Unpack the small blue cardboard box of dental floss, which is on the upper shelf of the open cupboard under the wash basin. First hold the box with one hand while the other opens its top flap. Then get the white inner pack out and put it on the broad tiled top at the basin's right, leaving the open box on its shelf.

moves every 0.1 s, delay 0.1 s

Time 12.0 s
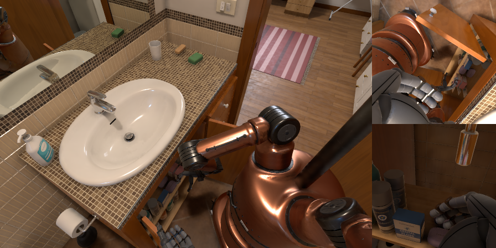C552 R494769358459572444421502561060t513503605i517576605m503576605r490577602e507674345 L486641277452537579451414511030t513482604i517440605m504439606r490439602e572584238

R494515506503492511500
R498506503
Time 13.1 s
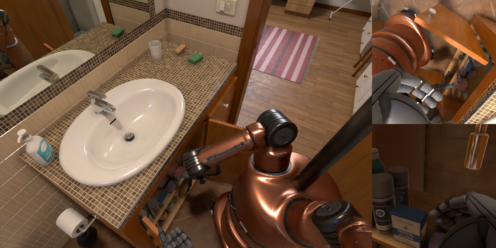C552 R492781360456570443417492555059t513503605i517575605m504575605r490577602e510690347 L486649277452537579451414511030t513482604i517440605m504439606r490439602e572593238

R500508500e499509499 L500508500e501511500
hold
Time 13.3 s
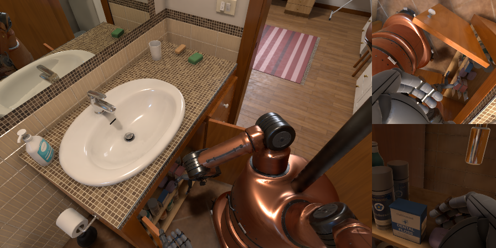C552 R492785360456569443417492555059t513503605i517575605m504575605r490577602e510693347 L486652277452537579451414511030t513482604i517440605m504439606r490439602e572596238

hold
hold
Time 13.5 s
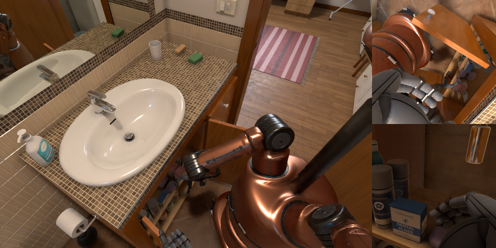C552 R492784360456569443417492555059t513503605i517575605m504575605r490577602e510693347 L486652277452537579451414511030t513482604i517440605m504439606r490439602e572595238

hold
R487511503500503501500
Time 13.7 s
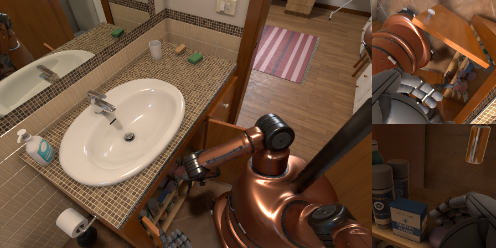C552 R492785360456569443417492555059t513503605i517575605m504575605r490577602e510693347 L486652277452537579451414511030t513482604i517440605m504439606r490439602e572595238

R473521506501505502500e499507520
R469520509501505502500e499507523
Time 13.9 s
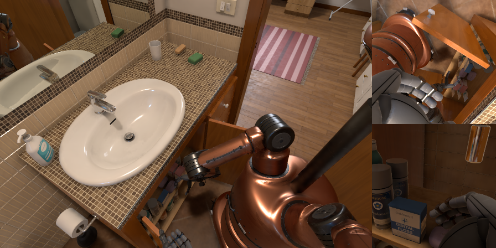C552 R488788361454569445418491557059t513503605i517575605m504575605r490577602e510695351 L486652277452537579451414511030t513482604i517440605m504439606r490439602e572595238

R471514511501503501500r500499500
R475511511
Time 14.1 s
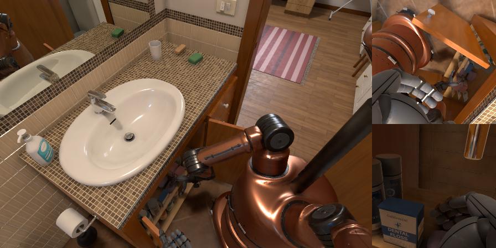C552 R481792363451569447420489559059t513503605i517575605m504575605r490577602e510696354 L486652277452538579451414511030t513482604i517440605m504439606r490439602e572595238

R477509510t500501500
R482508501499498498500
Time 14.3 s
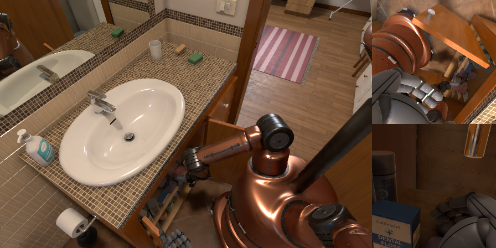C552 R475794366451569447420489559059t513503605i517575605m504575605r490576602e511697357 L486652277452537579451414511030t513482604i517440605m504439606r490439602e572595238

R487508491497496496500r500498500
R489508486496495495500t500506500i500496500m500498500
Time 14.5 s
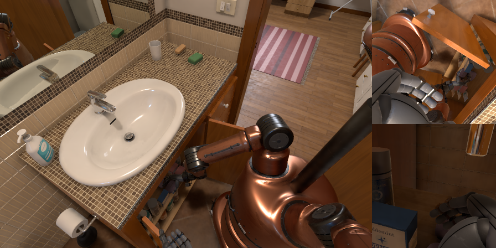C552 R472796366453569445419491558059t513504605i517575605m504575605r490576602e511697357 L486652277452537579451414511030t513482604i517440605m504439606r490439602e572595238

R491508486497495495500t500504500m500495500r500496500
R492507487498496496500t500506500m500498500
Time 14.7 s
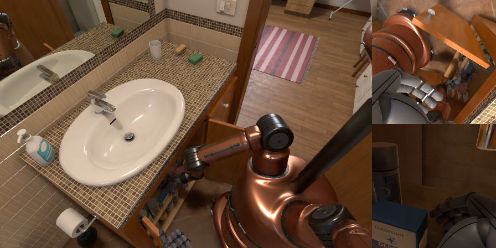C552 R470798362458569441417496555054t513507605i517573605m504574605r490574602e511698357 L486652277452537579451414511030t513482604i517440605m504439606r490439602e572595238

R493506489498497497500t500501500i500498500m500497500e500500507
R496503493t500507500i500496500e499499509
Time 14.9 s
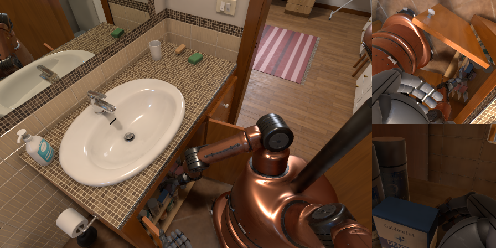C552 R468800359462570439415499553050t513509605i517571605m504572605r490572602e511698358 L486652277452537579451414511030t513482604i517440605m504439606r490439602e572595238

Rt500499500i500499500
hold
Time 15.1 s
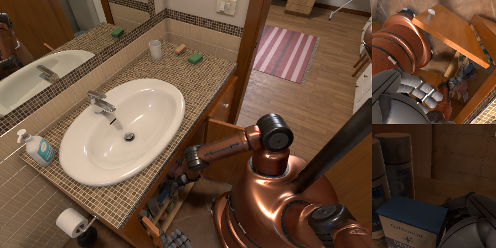C552 R467800358463569438415500552046t513512605i517569605m504571605r490572602e511698359 L486652277452537579451414511030t513482604i517440605m504439606r490439602e572595238

Rt500505500i500494500m500494500r500494500
Rt500511500i500488500m500488500r500488500
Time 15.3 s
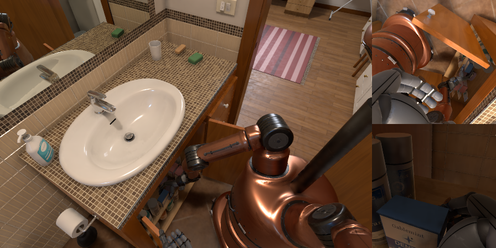C552 R467800358463570438415500552045t513511605i517568605m504569605r490570602e511698359 L486652277452537579451414511030t513482604i517440605m504439606r490439602e572595238

Rt500511500i500488500m500488500r500488500
Rt500501500i500498500m500497500
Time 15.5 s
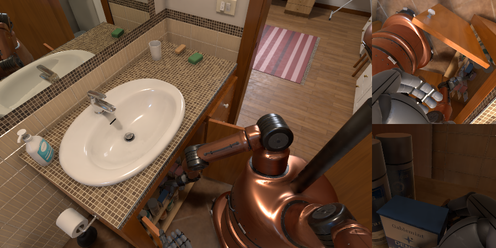C552 R467800358463570438415500552030t513518605i517560606m504561605r490561602e511698359 L486652277452537579451414511030t513482604i517440605m504439606r490439602e572595238

Rt500506498i500497499m500500499r500495500
Rt501515496i500493498m500498499r500499500
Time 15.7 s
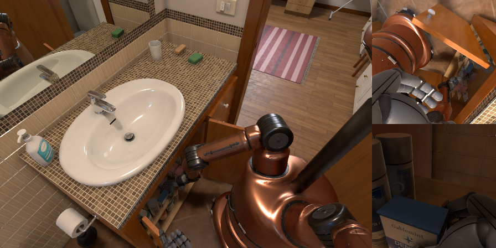C552 R467800358463569438415500552030t513517605i517560605m504561605r490559602e511698359 L486652277452537579451414511030t513482604i517440605m504439606r490439602e572595238

Rt501521494i500489497m500495498r500497499
Ri500489497r500496499
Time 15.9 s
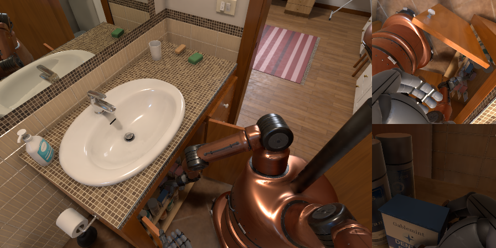C552 R467800358463570439415500552027t513520604i517559605m504560605r490559602e511698359 L486652277452537579451414511030t513482604i517440605m504439606r490439602e572595238

Rt501519495i500487497m500494499
hold
